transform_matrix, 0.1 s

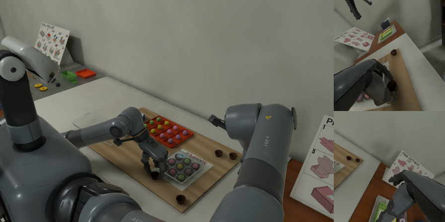R 481 -326 242, -1 0 -100, 99 -13 -1, 96, tips 17 -13 122, 29 106 123, 6 107 125, -18 107 121. L 438 33 34, 0 0 -100, -35 94 0, 19, tips 17 -21 124, 26 -70 125, 6 -44 75, -13 -41 66. Camera -87 -590 750, 60 63 -49, 72 -69 -1
right matrix: 0.131 0.991 -0.013 0.481 0.991 -0.131 0.005 -0.326 0.003 -0.013 -1.000 0.242; gripper: 0.096; thumb: 0.017 -0.013 0.122; index: 0.029 0.106 0.123; middle: 0.006 0.107 0.125; ring: -0.018 0.107 0.121
left matrix: -0.937 -0.348 0.000 0.438 -0.348 0.937 0.002 0.033 -0.001 0.002 -1.000 0.034; gripper: 0.019; thumb: 0.017 -0.021 0.124; index: 0.026 -0.070 0.125; middle: 0.006 -0.044 0.075; ring: -0.013 -0.041 0.066

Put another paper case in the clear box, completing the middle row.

left gripper: 0.012; thumb: 0.017 -0.026 0.124; index: 0.025 -0.064 0.125; ring: -0.013 -0.041 0.065
